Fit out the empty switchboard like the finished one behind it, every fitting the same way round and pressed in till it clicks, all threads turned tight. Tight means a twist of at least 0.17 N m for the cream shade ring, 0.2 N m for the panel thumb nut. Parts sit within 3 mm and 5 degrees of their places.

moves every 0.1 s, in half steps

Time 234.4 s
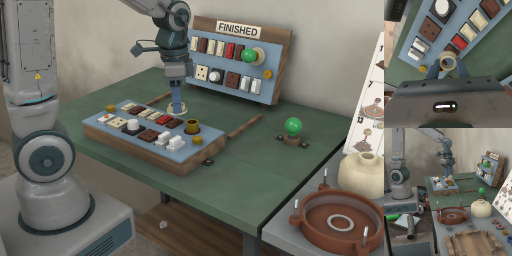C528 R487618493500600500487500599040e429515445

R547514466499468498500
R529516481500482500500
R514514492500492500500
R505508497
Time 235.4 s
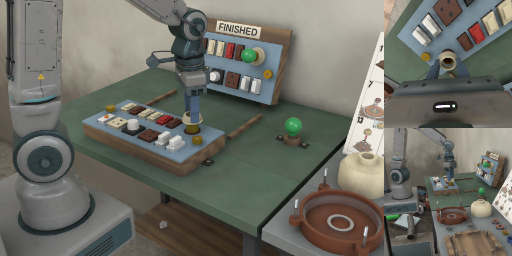C528 R494622488500600500472500596040e434516446

R500504500
R500506500
R500510500
R500512500
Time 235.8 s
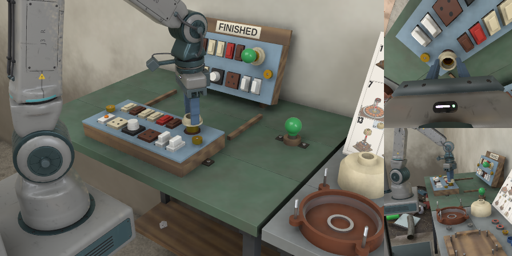C528 R494623488500600500472500596040e434516446

R500512500
R500512500
R500512500
R500510500
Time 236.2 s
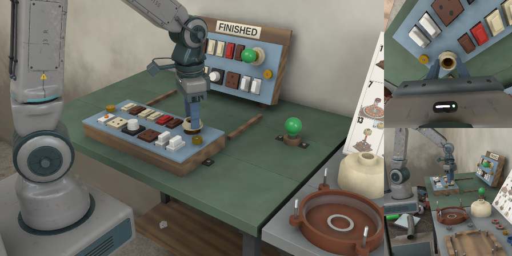C528 R494626488500600500472500596040e436516447

R500510500
R500512500
R500512500
R500500500
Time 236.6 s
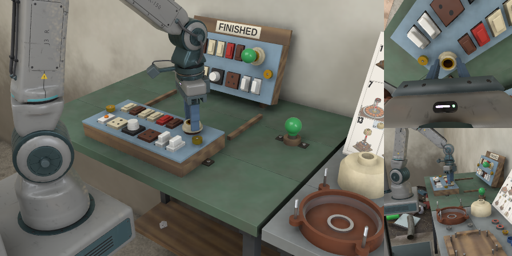C528 R494627488500600500472500596040e437516447

hold
hold
hold
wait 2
R500500500500546500500
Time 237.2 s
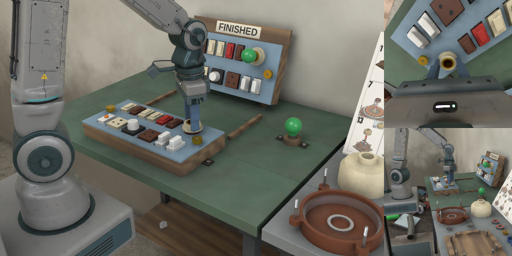C528 R494627488500600500472500596040e437516447

R500502500500592500500
R500502500500612500500
R500502500500614500500
R500502500500614500500
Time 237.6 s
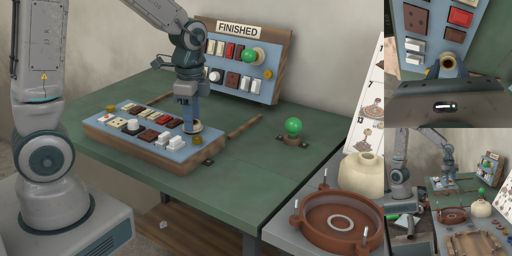C528 R494627488500600500543500590040e436516448

R500502500500614500500
R500502500500614500500
R500502500500614500500
R500502500500614500500
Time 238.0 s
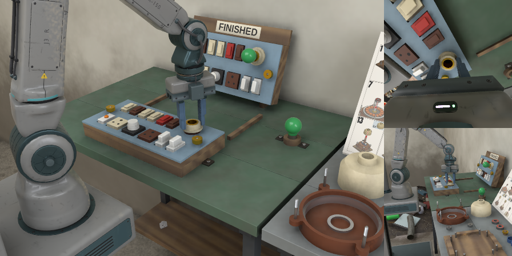C528 R494627488500600500596500530040e436517448

R500502500500614500500
R500502500500614500500
R500502500500614500500
R500502500500614500500
